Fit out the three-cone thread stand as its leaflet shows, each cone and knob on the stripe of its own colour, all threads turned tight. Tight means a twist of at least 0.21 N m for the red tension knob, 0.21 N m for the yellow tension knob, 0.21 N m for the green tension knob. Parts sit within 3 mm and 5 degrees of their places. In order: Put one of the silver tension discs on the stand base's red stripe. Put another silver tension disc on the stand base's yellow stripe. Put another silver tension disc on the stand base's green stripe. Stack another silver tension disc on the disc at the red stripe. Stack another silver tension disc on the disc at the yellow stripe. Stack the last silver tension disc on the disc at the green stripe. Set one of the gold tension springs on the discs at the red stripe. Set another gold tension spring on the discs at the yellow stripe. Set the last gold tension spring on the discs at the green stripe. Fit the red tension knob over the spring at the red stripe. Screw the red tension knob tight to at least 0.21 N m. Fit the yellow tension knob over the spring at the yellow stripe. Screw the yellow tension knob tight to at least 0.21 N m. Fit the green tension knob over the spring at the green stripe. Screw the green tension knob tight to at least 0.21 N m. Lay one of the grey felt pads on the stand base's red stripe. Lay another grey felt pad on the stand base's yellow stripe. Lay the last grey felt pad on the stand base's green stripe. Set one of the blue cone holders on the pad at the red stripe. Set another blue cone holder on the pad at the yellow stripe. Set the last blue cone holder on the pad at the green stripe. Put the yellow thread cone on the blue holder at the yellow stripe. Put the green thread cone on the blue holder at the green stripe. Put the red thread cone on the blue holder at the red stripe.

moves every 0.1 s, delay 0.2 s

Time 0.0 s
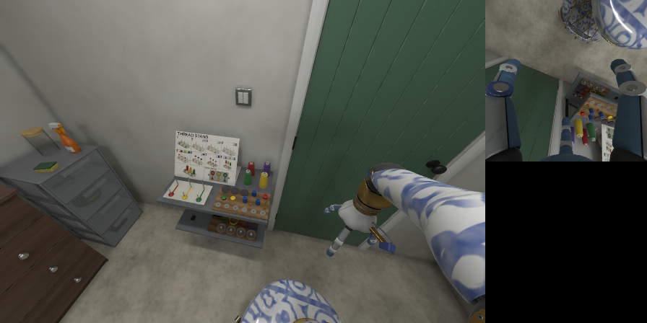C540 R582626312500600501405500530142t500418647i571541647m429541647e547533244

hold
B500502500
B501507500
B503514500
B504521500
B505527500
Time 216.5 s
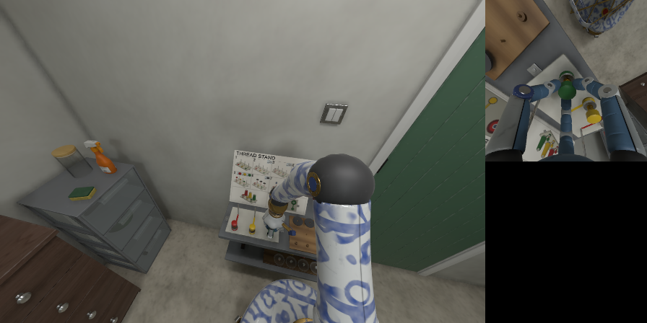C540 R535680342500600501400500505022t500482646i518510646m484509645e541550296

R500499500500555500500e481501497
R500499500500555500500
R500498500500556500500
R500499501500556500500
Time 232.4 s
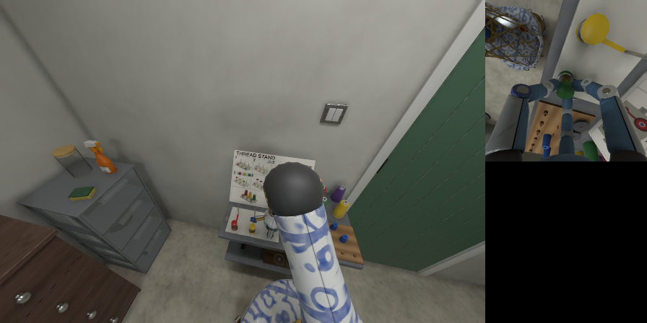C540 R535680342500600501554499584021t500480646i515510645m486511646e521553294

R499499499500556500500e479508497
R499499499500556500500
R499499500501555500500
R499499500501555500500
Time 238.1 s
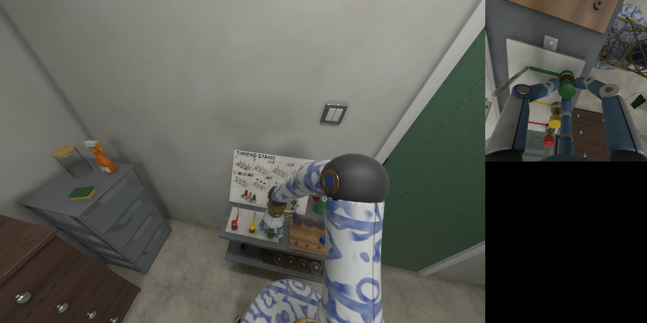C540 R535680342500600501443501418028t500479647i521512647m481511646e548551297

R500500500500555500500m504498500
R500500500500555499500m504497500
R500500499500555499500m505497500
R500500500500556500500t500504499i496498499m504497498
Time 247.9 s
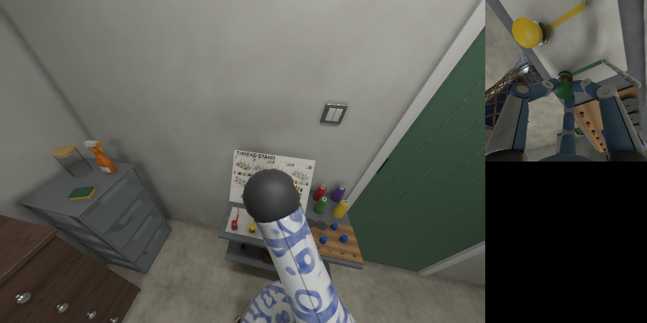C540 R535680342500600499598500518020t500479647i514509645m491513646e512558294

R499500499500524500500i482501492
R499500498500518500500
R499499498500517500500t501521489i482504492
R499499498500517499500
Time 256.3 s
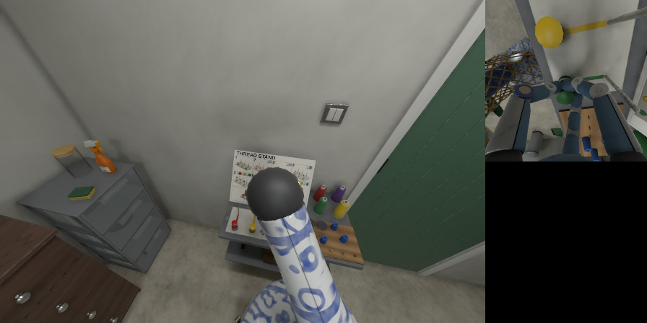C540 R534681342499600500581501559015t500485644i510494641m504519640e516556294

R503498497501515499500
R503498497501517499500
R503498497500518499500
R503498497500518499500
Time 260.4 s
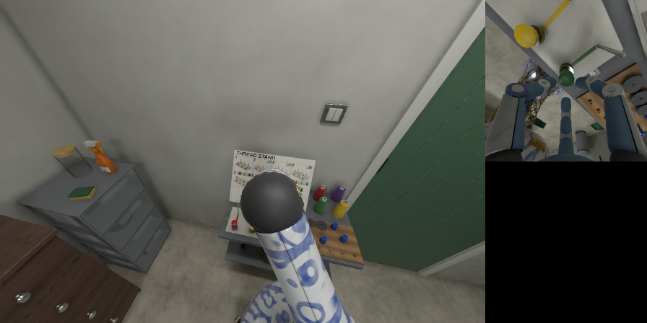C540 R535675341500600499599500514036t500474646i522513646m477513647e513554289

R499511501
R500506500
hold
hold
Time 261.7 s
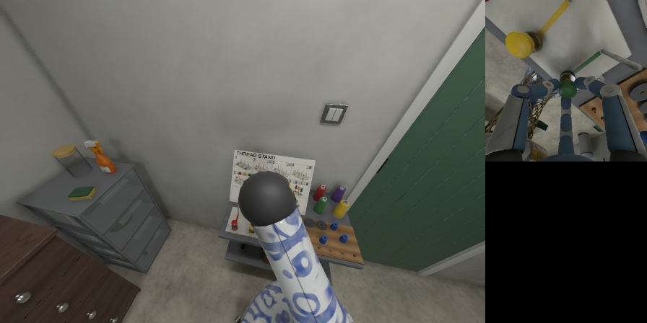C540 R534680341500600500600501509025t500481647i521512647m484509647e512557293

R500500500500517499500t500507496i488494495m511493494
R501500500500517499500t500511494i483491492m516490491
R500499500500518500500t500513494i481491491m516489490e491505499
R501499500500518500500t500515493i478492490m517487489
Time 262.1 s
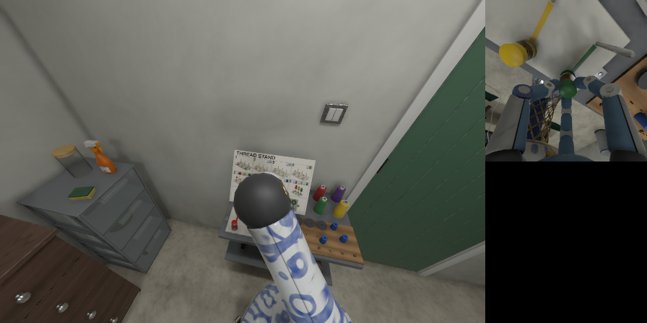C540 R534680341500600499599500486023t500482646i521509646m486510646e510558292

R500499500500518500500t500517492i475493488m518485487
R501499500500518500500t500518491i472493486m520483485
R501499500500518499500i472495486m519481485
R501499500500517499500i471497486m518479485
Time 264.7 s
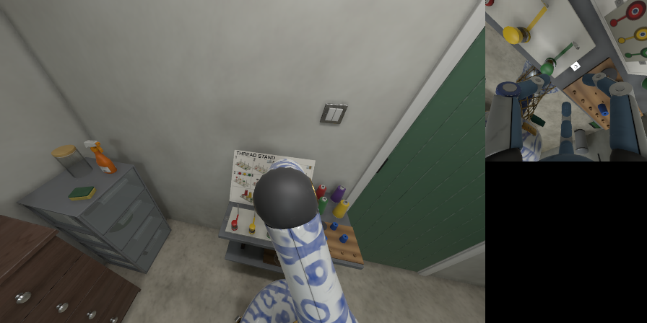C540 R549662348500600499595501530058t500463647i532519647m469519646e521551290

R532507516500453501500e528506519
R532511515501453501500e527508520
R529517514501453501500
R526522513501454500500
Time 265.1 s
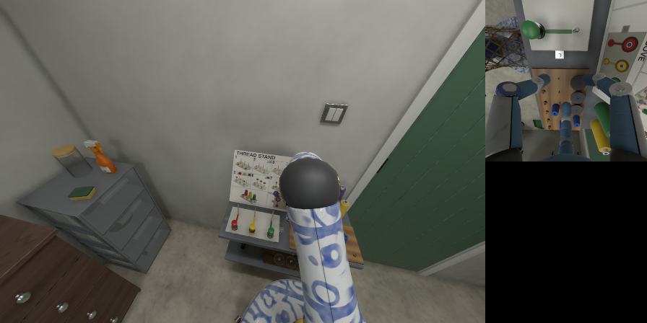C540 R563665355500600499553501585058t500463647i532519647m468519646e533553298

R521526510501458500500
R515527507501464501500
R508521503500479500500
R503513501500493500500
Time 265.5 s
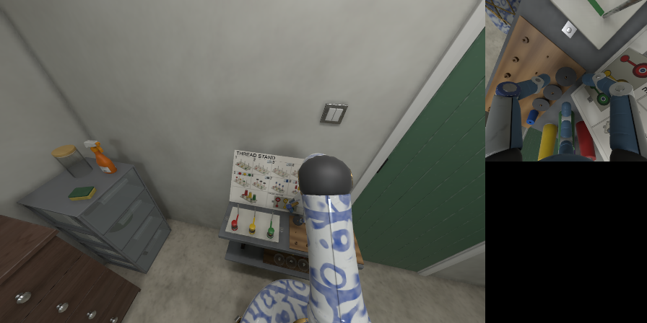C540 R572676359500600500493500600058t500463647i532519647m468519646e544559306

R499506500
hold
hold
hold
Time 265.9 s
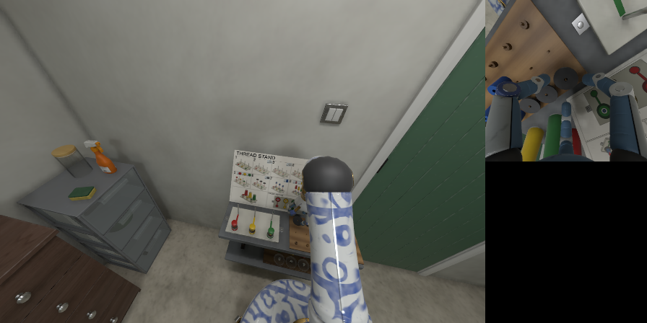C540 R573680360500600499487500599058t500463647i532519647m468519646e546561308

hold
R500505499
R500511499
R500516500
R500518500
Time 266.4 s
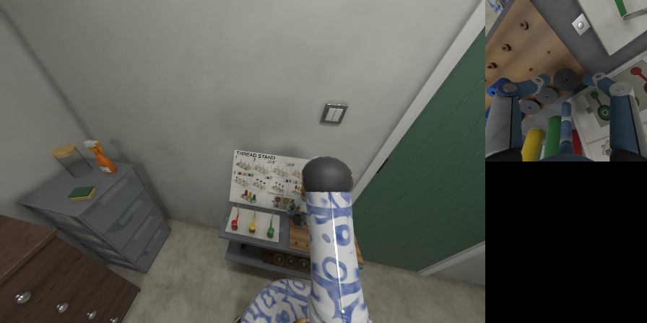C540 R573682360500600499487500599058t500463647i532519647m468519646e546562309

R500515499
R500509499
R500504500
hold
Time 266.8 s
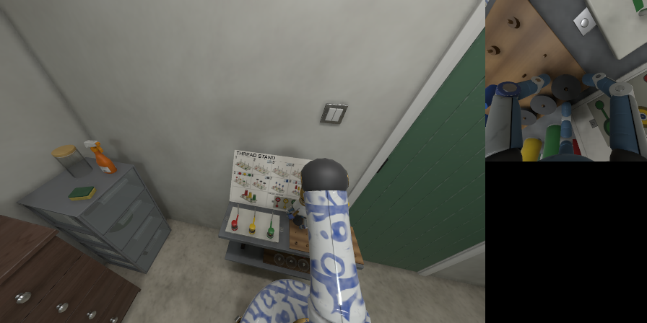C540 R573688359500600499487501599058t500463647i532519647m468519646e547565312

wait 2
Rt500505500i495497500m503497500
hold
Rt500505500m504498500
Rt500505500i495497500m504498500
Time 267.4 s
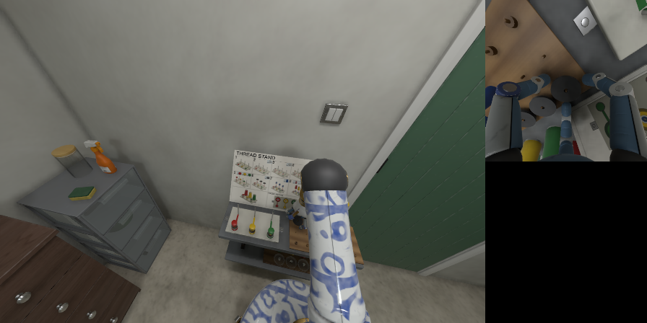C540 R573689360500600500487500599054t500466647i530517647m470518646e547566312

Rt500505500i495497500m504498500
Rt500505500
Rt500503499i496498498m503498499
Rt500507497i490494496m510494497
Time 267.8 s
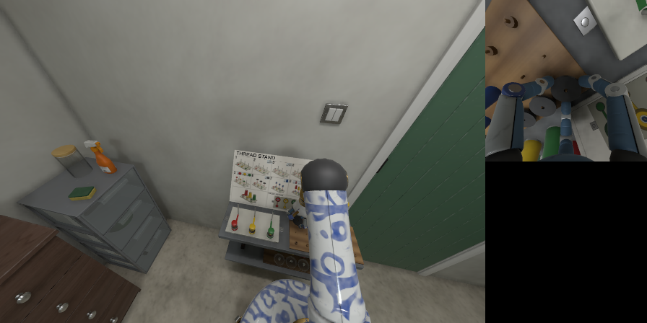C540 R573689360500600500487500599045t500470647i526515647m473516647e547566312

Rt500512495i484490493m516491494
Rt500513495i484490493m517490493
R500497500m515491493
R500491500
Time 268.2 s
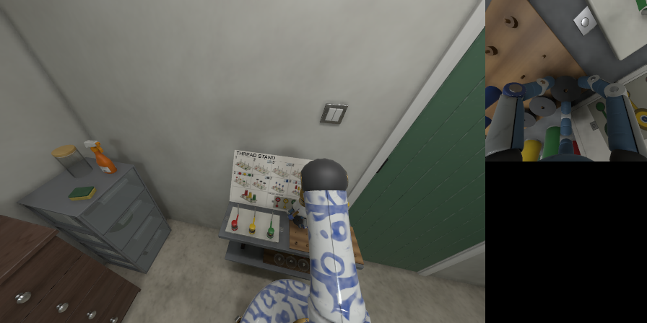C540 R573689360500600500487500599042t500471646i524515646m474515646e547566312

R494485501i485490493m514491494
R483480503500499500500
R472475506500497500500
R465472508500496500500
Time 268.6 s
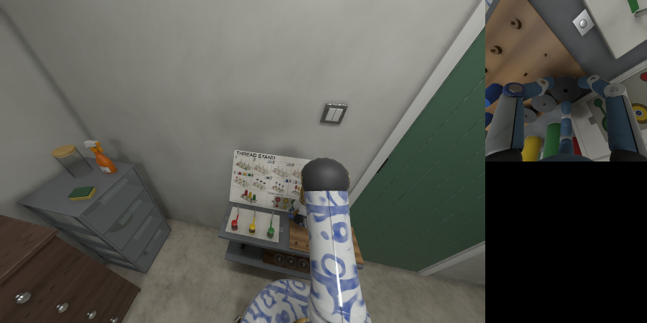C540 R571684360500600500487500599042t500471646i524515646m475515646e544562309

R460471508500495500500e475488485
R458470508500495500500
R456473508500495500500
R454478507500495500500
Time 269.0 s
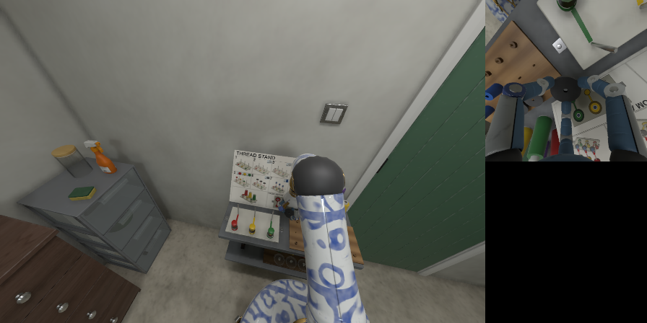C540 R555672363500600500480500598042t500471646i524515646m475515646e535557303

R452484507499495500500
R450490507500495500500
R450495507500495500500
R449499507500495501500
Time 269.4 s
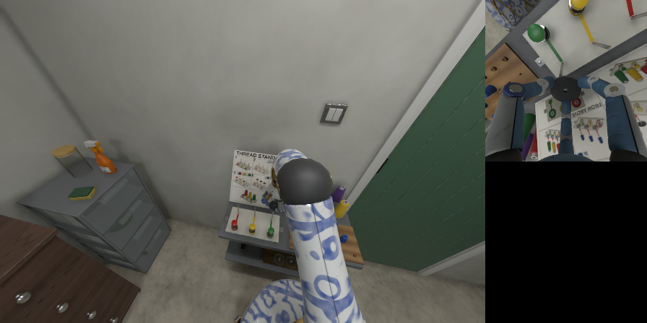C540 R535663366500600500473500596042t500471646i524515646m475515646e527555299

R449502507500495501500
R449505506500495500500t500513495i486489493m514490494e476514503
R453507505500495500500e477515503
R459507504500496501500
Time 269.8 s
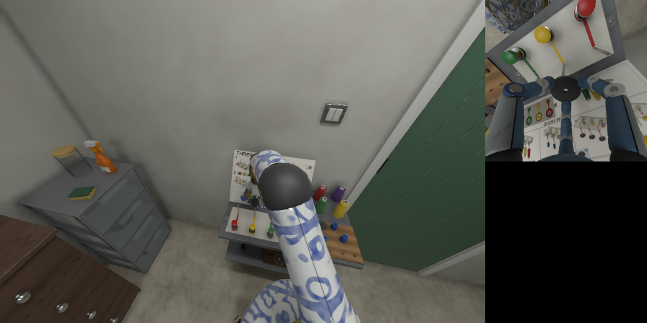C540 R512663369500600500466500594042t500471646i524515646m475515646e517560300

R471507503
R485507502
R495505501
hold
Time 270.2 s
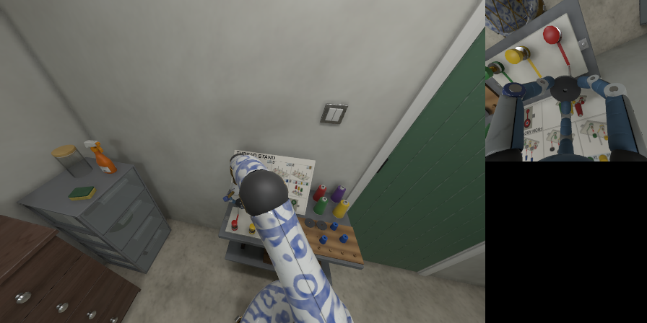C540 R497666371500600499462501592042t500471646i524514646m475515646e512565301

hold
hold
hold
hold
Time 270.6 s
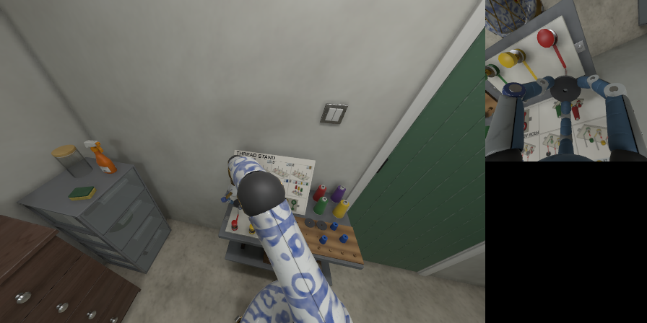C540 R496667371500600500462500592042t500471646i524514646m475515646e511565302

R500501500
R500502499
R500502499
R500502499
R500502500
R500502500
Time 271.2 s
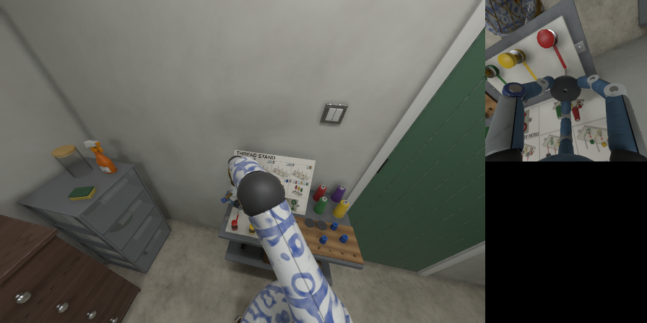C540 R496668371500600500462500592042t500471646i524514646m475515646e511565302

hold
R500501500i487489494m513490494
R500502500
R500502500
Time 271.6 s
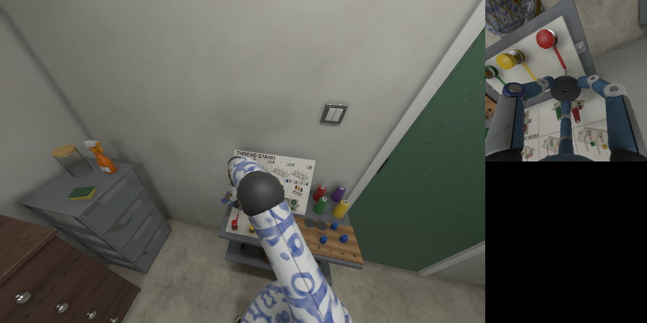C540 R496669371500600500462500592042t500471646i524514646m475514646e511566302

R500502500
hold
hold
hold
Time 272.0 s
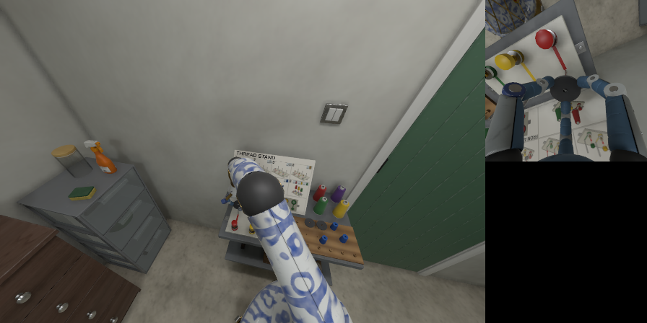C540 R496670371500600500462500592042t500470646i525514646m474514646e511566302

R501506500
R501514500
R500524500
R500530500
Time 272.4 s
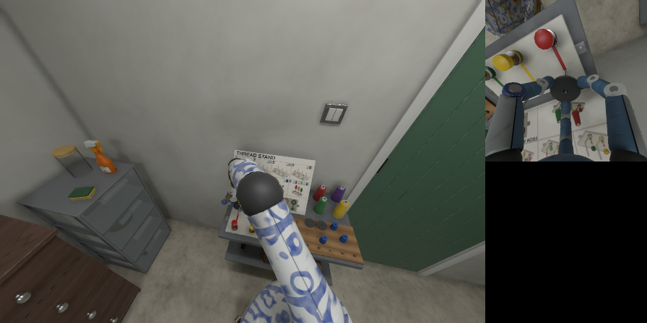C540 R496673371500600500462500592042t500470646i525514646m474514646e511568303

R500530500
R500527499
R500519499
R500511500
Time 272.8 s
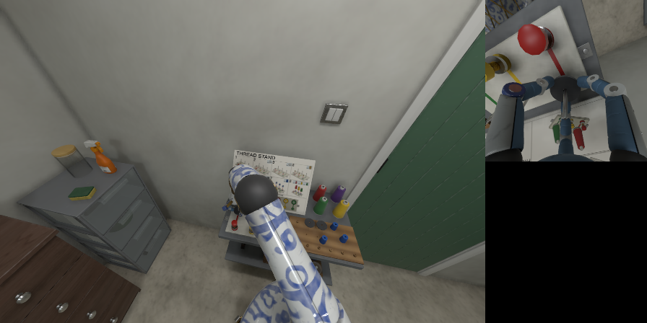C540 R496685371500600499462500592042t500471646i525514646m474514646e509574307

R501505500
hold
hold
R500500500
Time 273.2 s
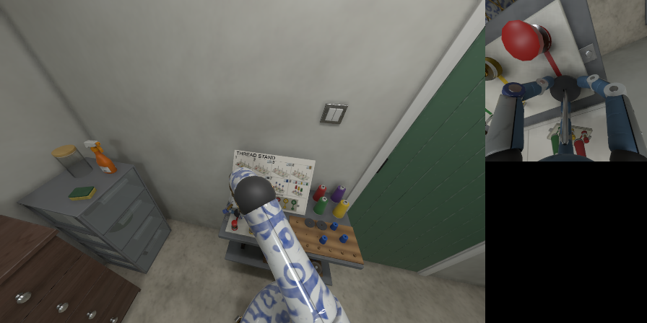C540 R496688371499600500462500592042t500470646i525513646m475514646e509575308

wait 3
Rt500509497i492494497m508494497
R500500500500499499500t500501500i499499500m501499500
R500500499500498499500t500499500i501500500m499500500
R500499499t500499500i501501500m499501500
R502492501t500498500i502501500m499501500
R504482503t500497500i502501500m498501500
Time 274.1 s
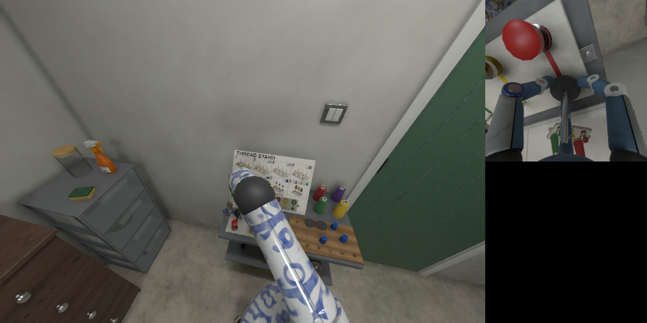C540 R496688371500600500460500592045t500469647i526514646m473515646e509575308

R511470507500501500500t500495500i506503500m496502500
R518461511500503500500i505503500
R525457513500505500500m497502500
R529458514500505500500i501501500
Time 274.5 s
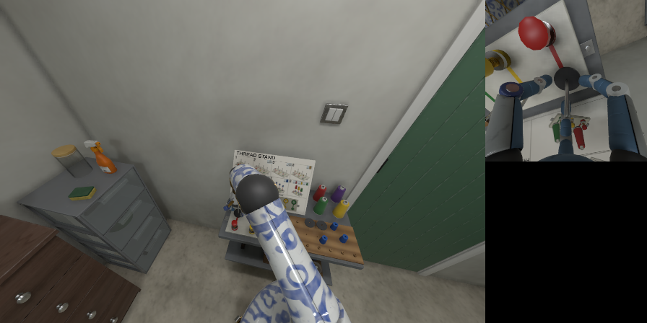C540 R499678373500600500461500592053t500465647i530517646m470517646e513570306

R534461512500505500500
R539466510500505500500
R545475506500505500500
R550485502499505500500
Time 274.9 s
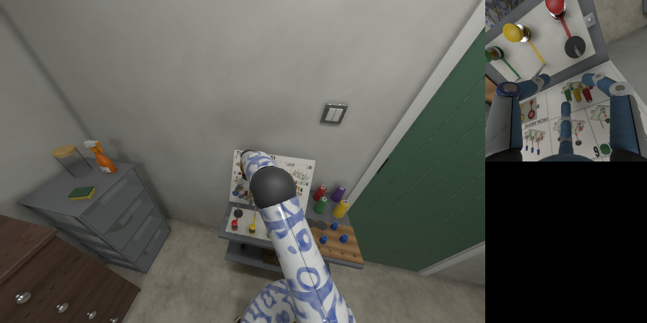C540 R513661378500600500469500595057t500463647i532518646m468518646e521563305

R552494498500505500500e518493500
R553502494500505500500
R551507490500506499500
R551511487500506499500
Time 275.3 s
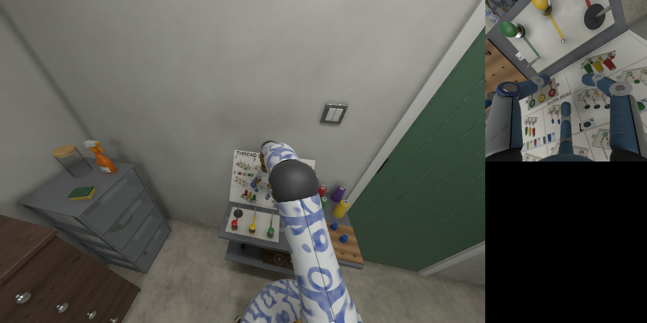C540 R535655379500600500476500597057t500463647i532518646m468518646e530559304

R549513484500505500500
R547514480500505500500
R545517477500505499500
R544519476500505499500
